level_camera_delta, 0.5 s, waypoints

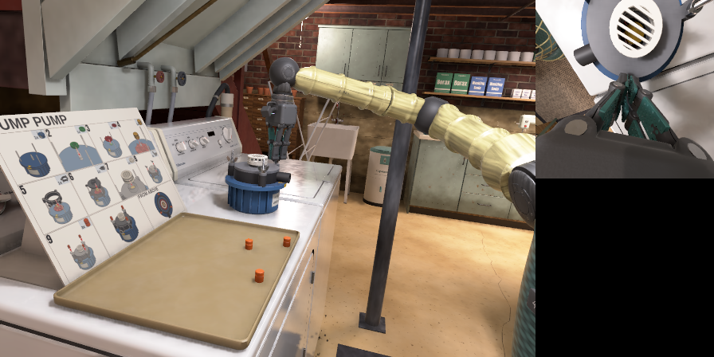R 43 191 1082, -1 100 -1, -59 0 81, 3. Camera 342, 2 24 97, 100 -7 0

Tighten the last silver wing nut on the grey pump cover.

R499502500499617499497
